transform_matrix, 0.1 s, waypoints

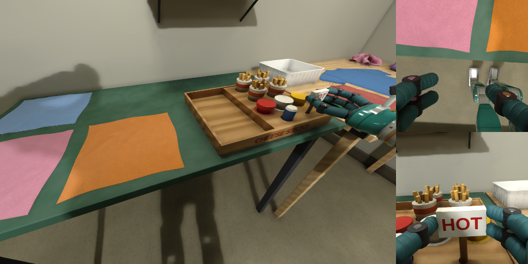R 412 -483 94, 100 0 0, 0 -100 0, 52, tips 0 -35 145, 12 34 146, -12 34 146. L 362 241 163, 0 0 -100, 1 -100 0, 54, tips 0 36 146, 12 -35 146, -12 -35 147. Base. Head -20 40. Camera 188 -29 273, 72 -26 -64, -34 -94 0
right matrix: -0.003 0.000 1.000 0.412 0.001 -1.000 0.000 -0.483 1.000 0.001 0.003 0.094; gripper: 0.052; thumb: 0.000 -0.035 0.145; index: 0.012 0.034 0.146; middle: -0.012 0.034 0.146
left matrix: 1.000 0.008 0.004 0.362 0.008 -1.000 0.000 0.241 0.004 0.000 -1.000 0.163; gripper: 0.054; thumb: 0.000 0.036 0.146; index: 0.012 -0.035 0.146; middle: -0.012 -0.035 0.147
base: 0.000 0.000 0.000
head: -0.350 0.700

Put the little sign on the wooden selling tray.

right matrix: -0.003 0.000 1.000 0.412 0.002 -1.000 0.000 -0.483 1.000 0.002 0.003 0.085; gripper: 0.037; thumb: 0.000 -0.029 0.144; index: 0.012 0.029 0.146; middle: -0.012 0.030 0.146
left thumb: 0.000 0.035 0.146; middle: -0.012 -0.036 0.147
head: -0.343 0.701
